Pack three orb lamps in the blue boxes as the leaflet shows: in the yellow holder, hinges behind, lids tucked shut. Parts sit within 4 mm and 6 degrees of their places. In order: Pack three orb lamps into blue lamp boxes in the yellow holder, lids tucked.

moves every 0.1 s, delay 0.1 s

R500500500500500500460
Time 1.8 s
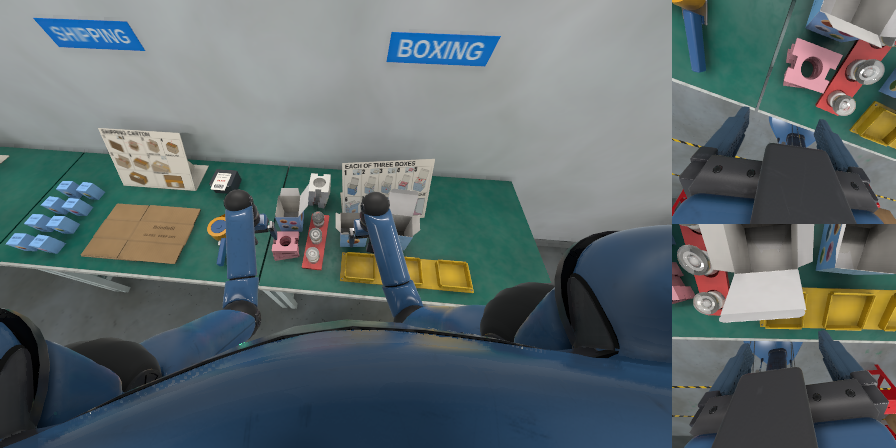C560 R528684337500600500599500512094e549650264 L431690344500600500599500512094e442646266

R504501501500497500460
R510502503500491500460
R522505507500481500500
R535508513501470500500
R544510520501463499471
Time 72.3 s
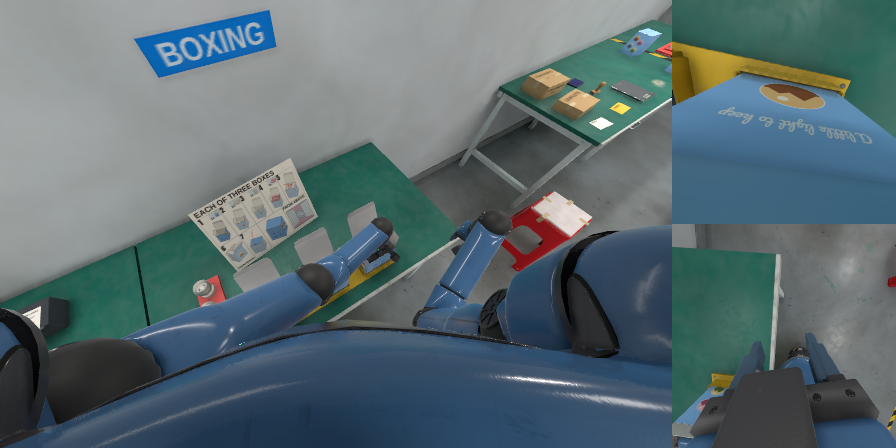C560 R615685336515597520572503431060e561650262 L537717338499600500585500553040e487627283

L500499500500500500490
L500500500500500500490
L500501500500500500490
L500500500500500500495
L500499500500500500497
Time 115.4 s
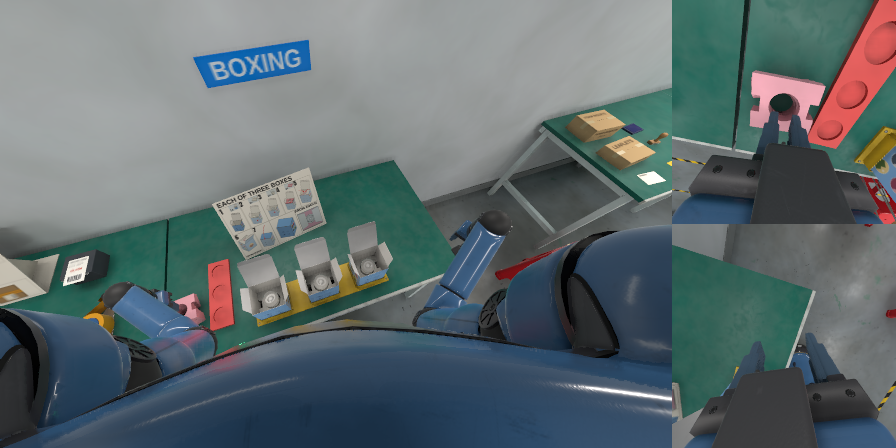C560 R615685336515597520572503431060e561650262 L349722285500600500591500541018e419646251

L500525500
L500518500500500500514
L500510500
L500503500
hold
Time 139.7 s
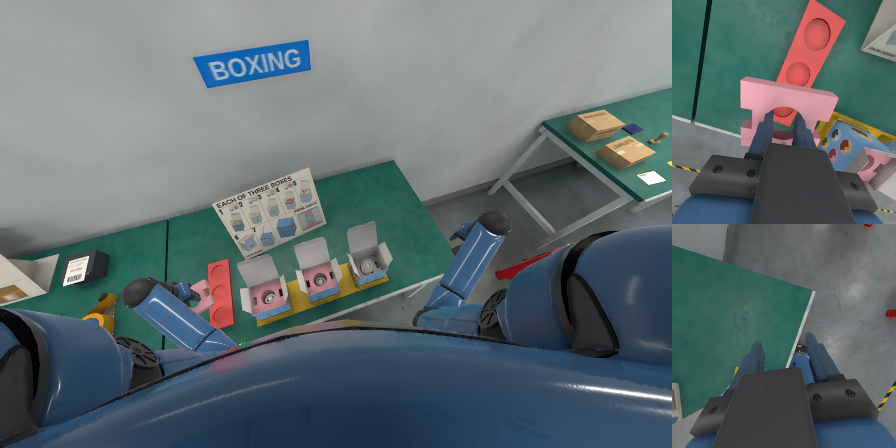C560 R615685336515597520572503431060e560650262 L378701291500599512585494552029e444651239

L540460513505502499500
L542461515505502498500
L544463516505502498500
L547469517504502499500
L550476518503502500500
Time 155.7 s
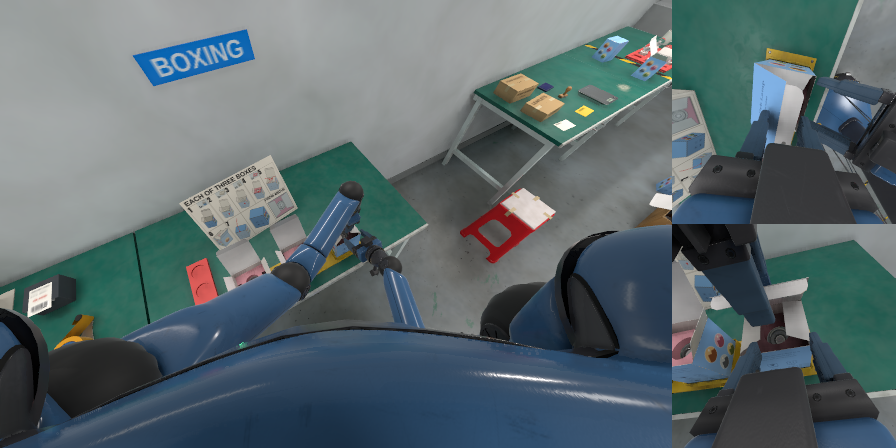C560 R521704353455550574586500552070e555649235 L510693360495600508551509415042e473632286

R553491524501500500500 L501502499500500500523
R552492526 L502507497
R544494522 L504512494501500501500
R530496515 L506516490503500502500
R517497508 L507516488504500502500
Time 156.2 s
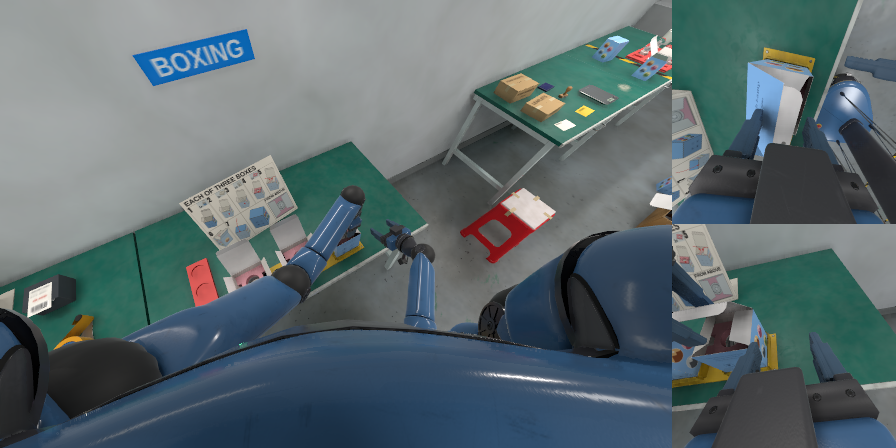C560 R548700364455550574585500552070e551651244 L511697358494599509551511415064e473633284

R507498502 L505512490
L503507493
L501503497
L500500500500500500500
hold
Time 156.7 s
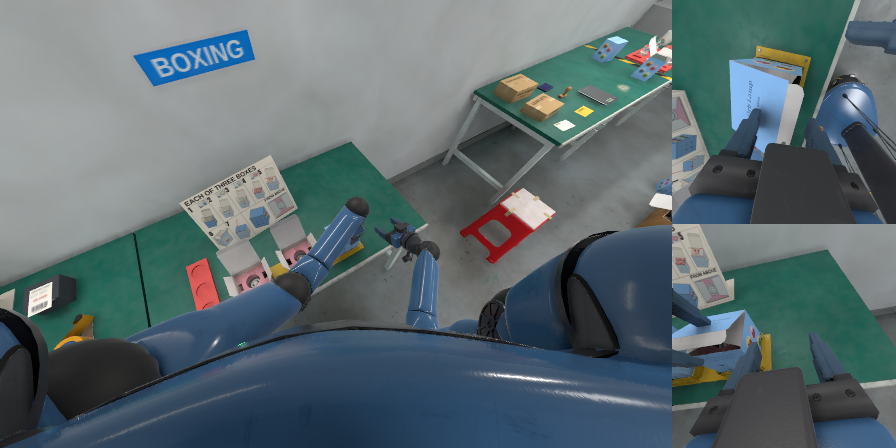C560 R550699365455550574586500552070e552651248 L513702354493599512551514415065e474635281

hold
hold
hold
L499505500502500501500
L499510501
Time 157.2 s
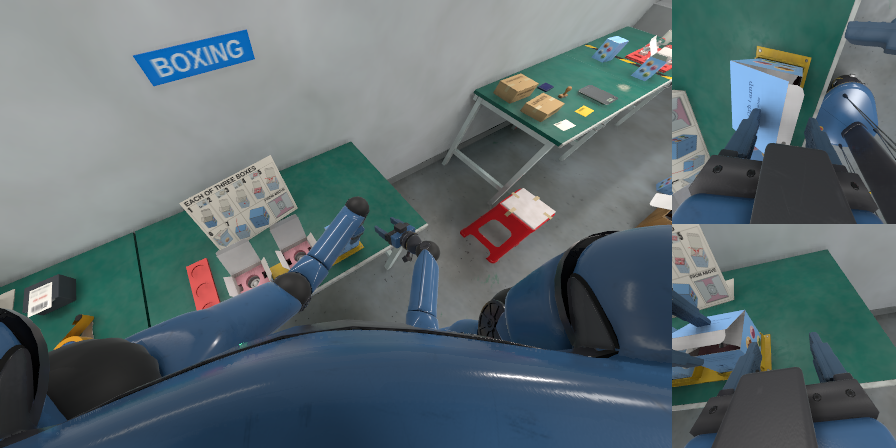C560 R550699365455550574586500552070e551651248 L513702355493599512551514415065e473635281

L499511502502501501500
L499509503
L498506503500500500500
L497502505
L497500505
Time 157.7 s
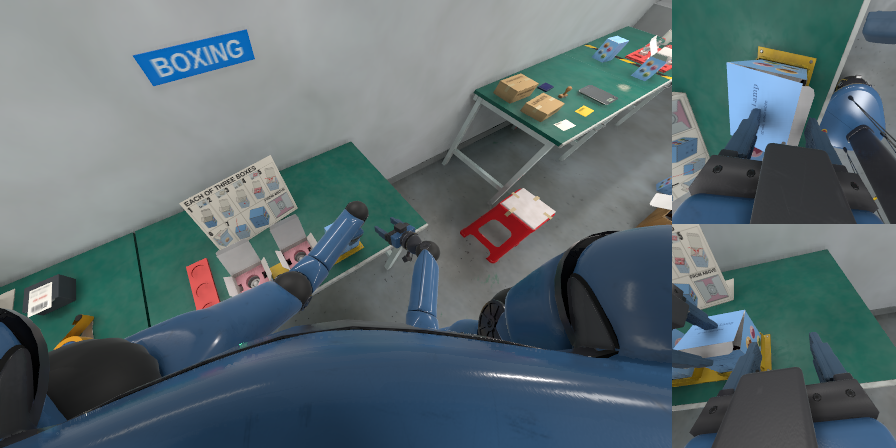C560 R550699365455550574586500552070e551651248 L512707356492599514550517415065e474635281

L497499504
L496499505502500501500
L496499505503500502500
L497499505
L497499505500500500500
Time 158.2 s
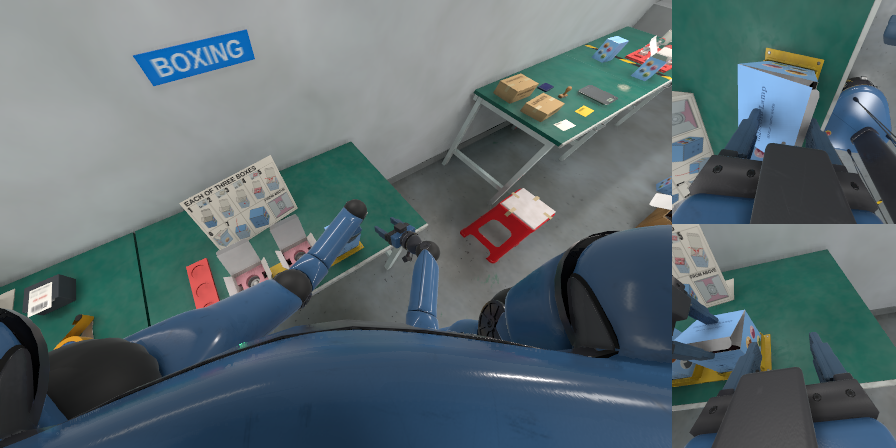C560 R550699365455550574586500552070e552651248 L511706359490598517550520416065e474634282

L498500504497500498500
L499501502495500497500
L500502501495500497500
L500502500495500496500
L500501499495500496500
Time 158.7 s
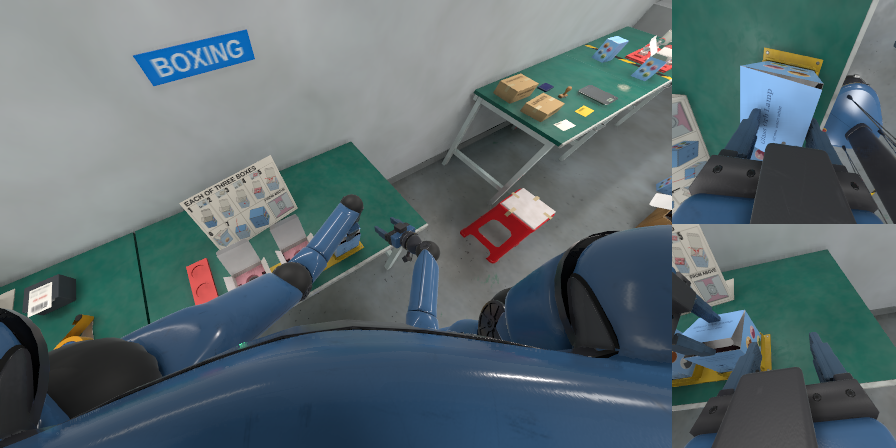C560 R550699365455550574586500552070e551651248 L510707360494599510551512415065e474632286

L500501499495500498500
L500502498496500499500
L501501498498500498500
L502501497498500498500
L503501496
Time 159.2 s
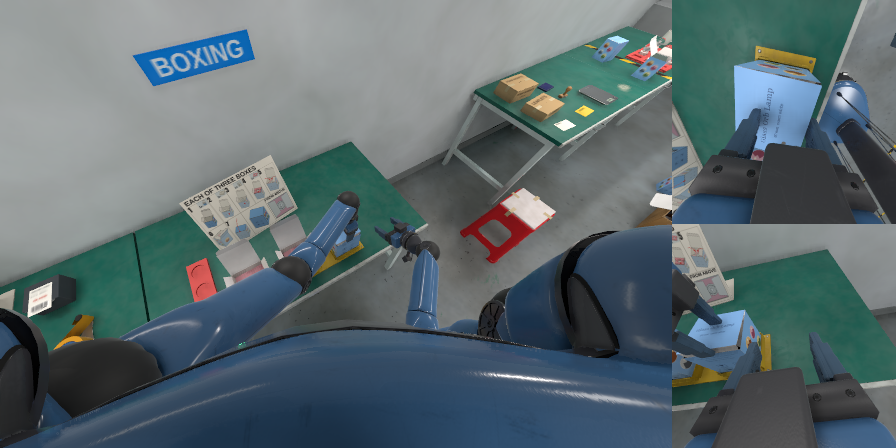C560 R550699365455550574586500552070e551651248 L510708359498600503551504414065e474630289

L505500492499500499500
L508500486498500499500
L510500483
L510501482
L509503484
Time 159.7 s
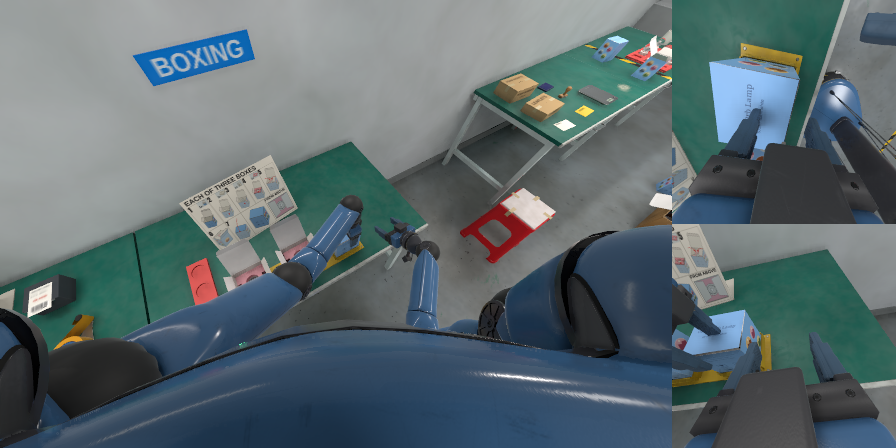C560 R550699365455550574586500552070e552651248 L514708353500600501551501414065e474632286

L507503488
L504502494
hold
L500502499
hold
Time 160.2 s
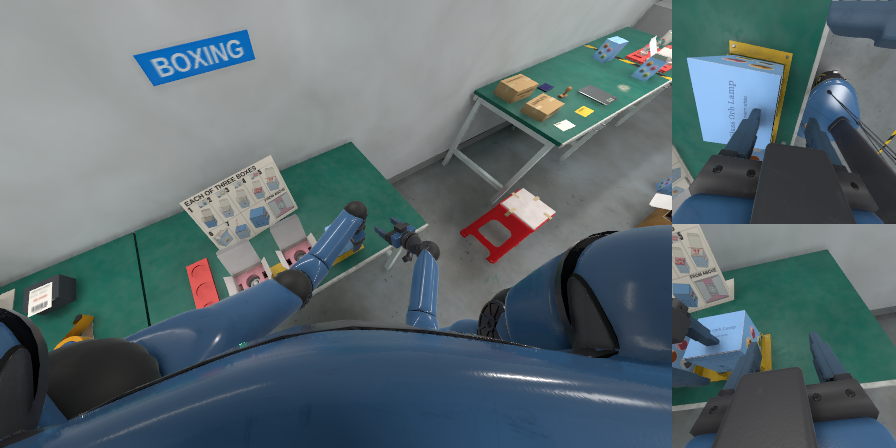C560 R550699365455550574586500552070e552651248 L517709349500600501551501414065e474634283

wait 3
L500501499
L500498499
L500495499
L500493500
L500493500
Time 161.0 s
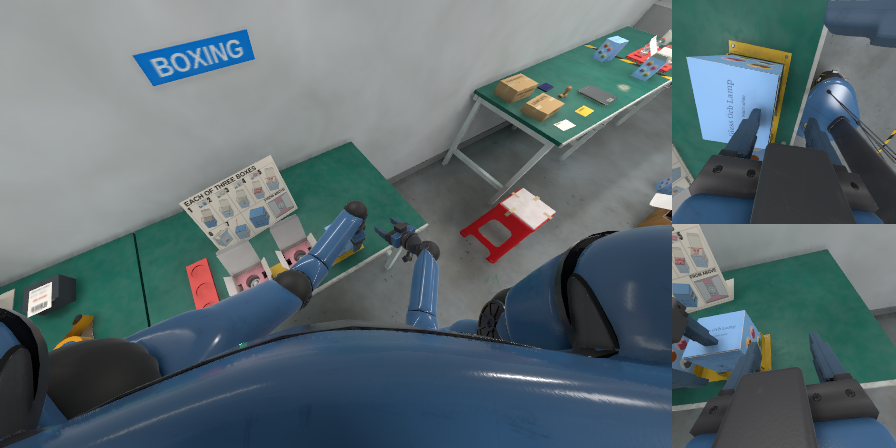C560 R550699365455550574586500552070e552651248 L517708348500600501551501414065e474635282

hold
hold
hold
hold
hold
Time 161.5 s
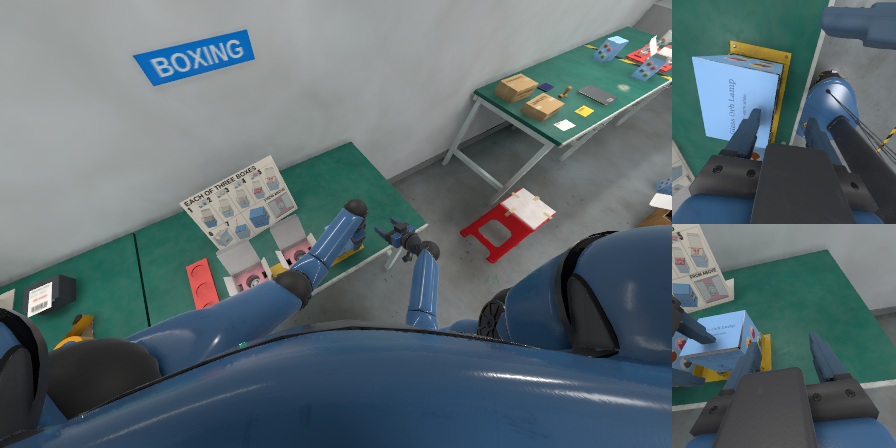C560 R550699365455550574586500552070e552651248 L517706349500600501551501414065e474635282

hold
hold
hold
L500502500
L500506500
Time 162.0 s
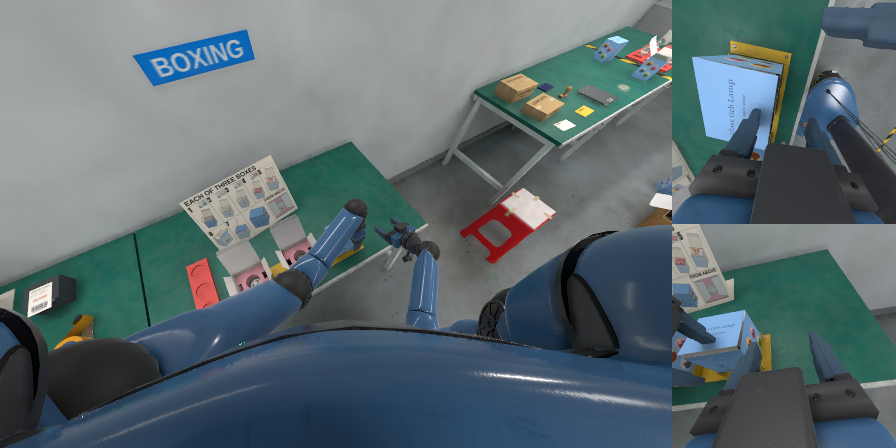C560 R550699365455550574586500552070e551651248 L517706349500600501551501414065e474635282

L500507500
L500506500
L500504500
hold
hold
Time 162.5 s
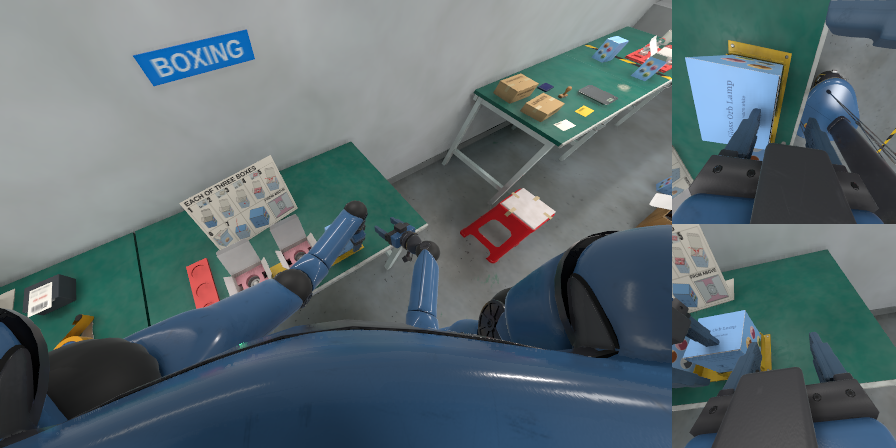C560 R550699365455550574586500552070e552651248 L517709349500600501551501414064e474634283

hold
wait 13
L500501499
L500498499
L500495500
L500493500
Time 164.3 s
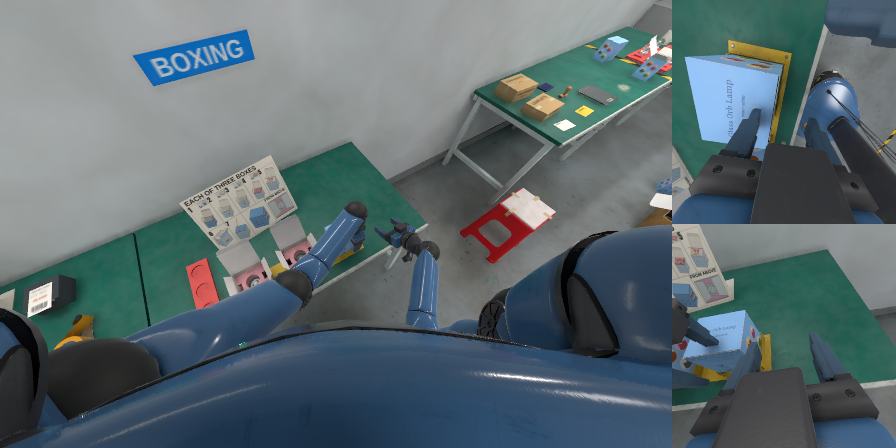C560 R550699365455550574586500552070e551651248 L517708348500600501551501414065e474634282

L499493499
L499496499
L500498500
hold
hold
L499493500500500500460
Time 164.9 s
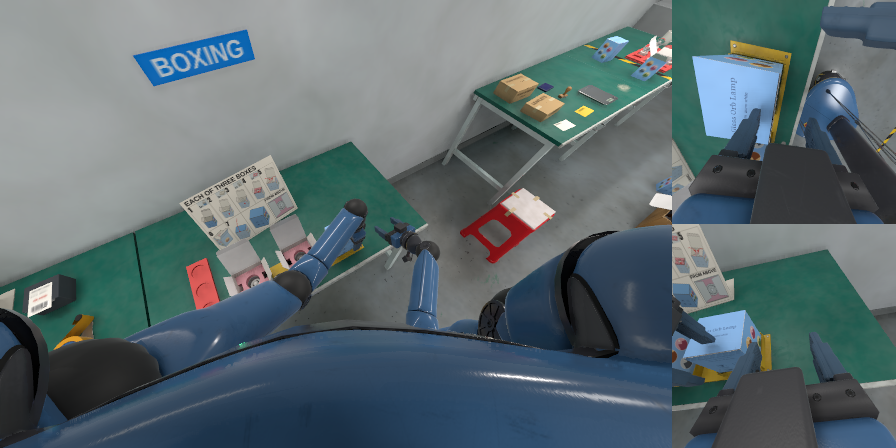C560 R550699365455550574586500552070e552651248 L517706349500600501551501414065e474635282

L496485500500501500460
L480483501501503501460
L463483503501506503460
L456483510500507502465
L459482517499506500500
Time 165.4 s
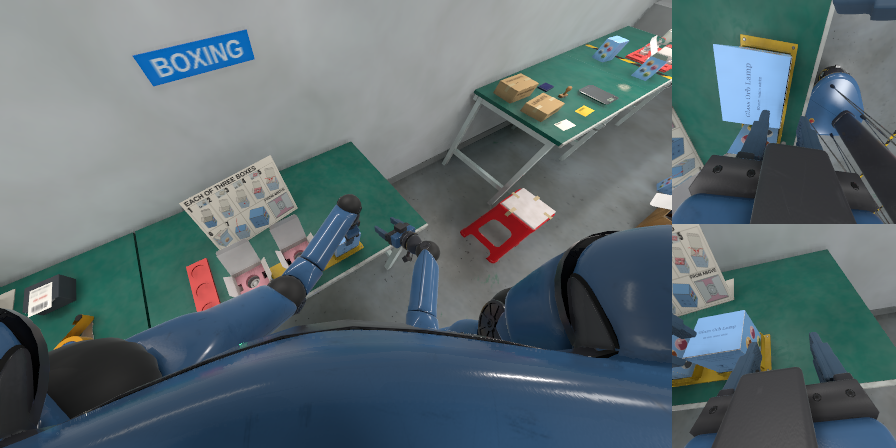C560 R550699365455550574586500552070e551651248 L508699349498600502547503412033e469638279

L470486515499504499500
L483491510499502500500
L492495505
hold
hold
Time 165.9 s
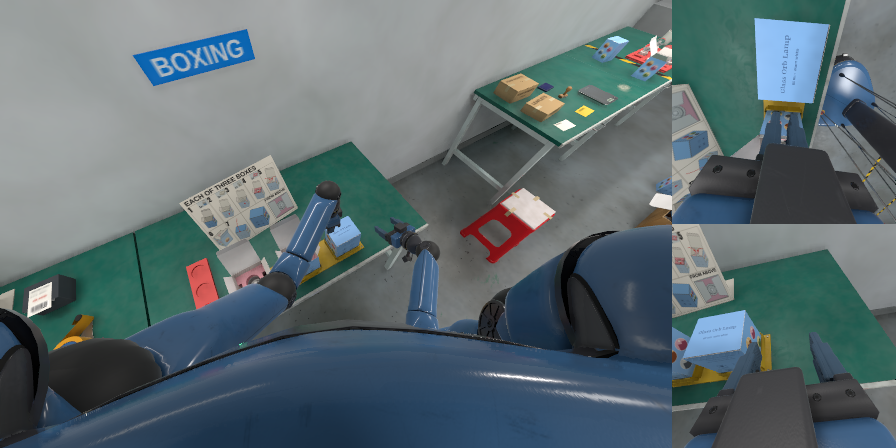C560 R550699365455550574586500552070e552651248 L494693355499600500541501409013e464638281

hold
hold
hold
hold
B497502503
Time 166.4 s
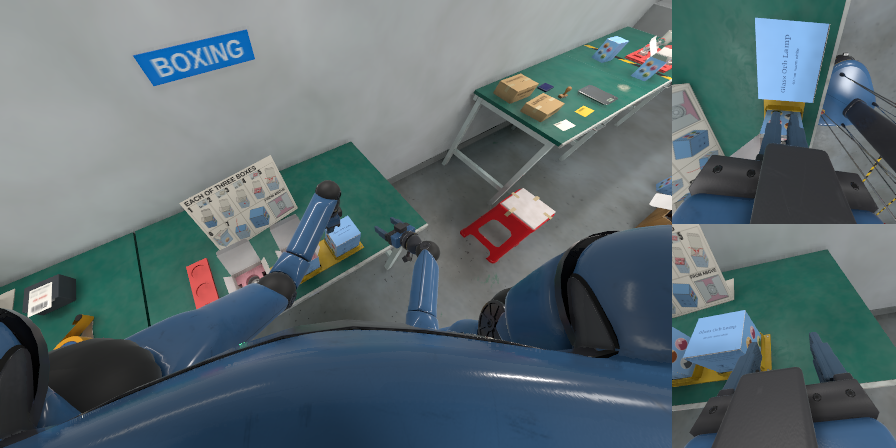C560 R550699365455550574586500552070e552651248 L494693356498600500541501409013e464638282

B489508513
B480517526
B472523536
B467527543
B465528544
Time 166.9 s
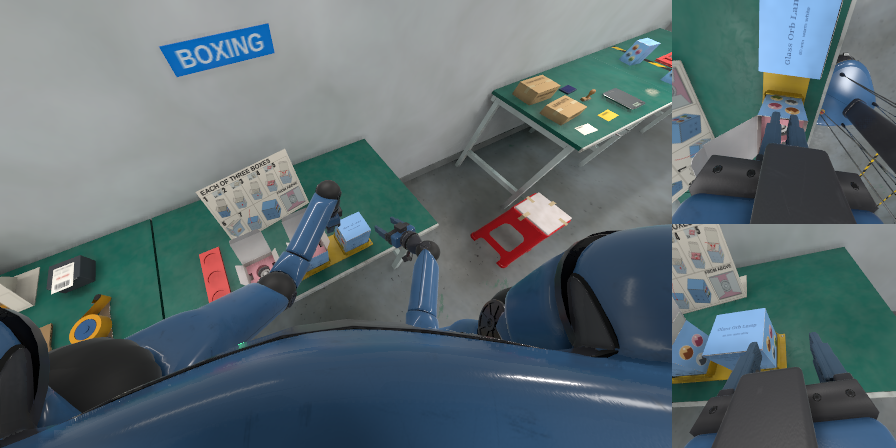C560 R549700364455550574586500552070e550651246 L493693355498600500541501409013e462638280

L499499498 B469525540
B476519532
B486511519
hold
hold
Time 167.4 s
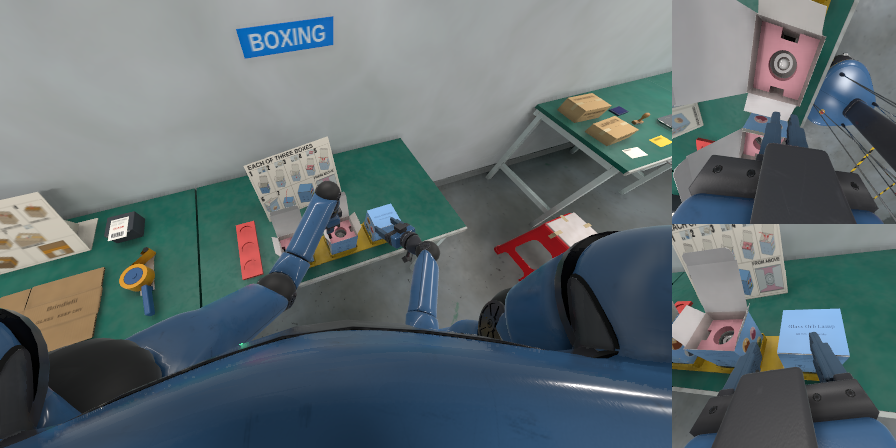C560 R551698366456550575586499551070e553651250 L495692356499600501541501409013e466638284

hold
hold
hold
hold
hold
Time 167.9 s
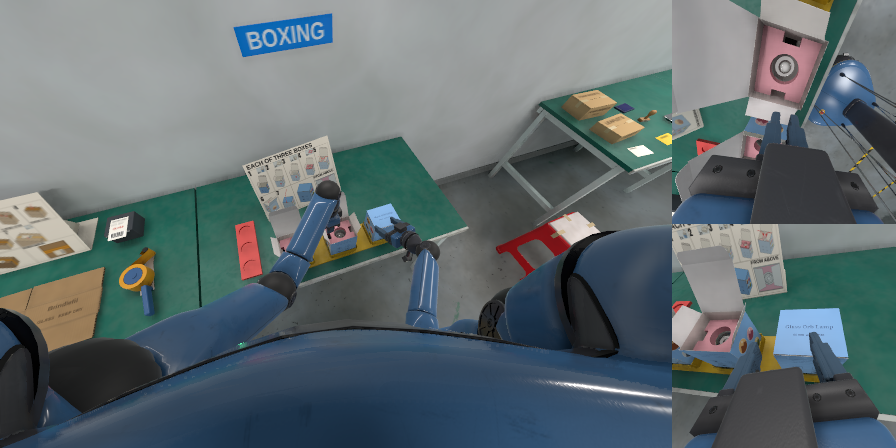C560 R550699365455550574586500552070e551651247 L494693355498600500541501409013e464638281

hold
hold
hold
R493499497 L494499503500501500500
R484498492 L485497505500502500500
